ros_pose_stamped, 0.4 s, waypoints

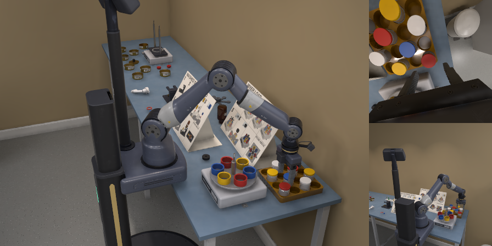R 514 -302 126, -1 1 -100, 0 -100 -1, 64. Base. Camera -284 -1394 1111, 28 83 -49, 94 -33 -2
pose: {position: {x: 0.5145, y: -0.3021, z: 0.1261}, orientation: {x: -1.000, y: 0.000, z: 0.006, w: 0.005}}
gripper: {position: 0.0637}
base: {forward: 0.0000, left: 0.0000, turn_left: 0.000}

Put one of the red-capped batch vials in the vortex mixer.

pose: {position: {x: 0.5214, y: -0.2980, z: 0.0617}, orientation: {x: -1.000, y: 0.000, z: 0.003, w: 0.003}}
base: {forward: 0.0002, left: 0.0002, turn_left: 0.000}
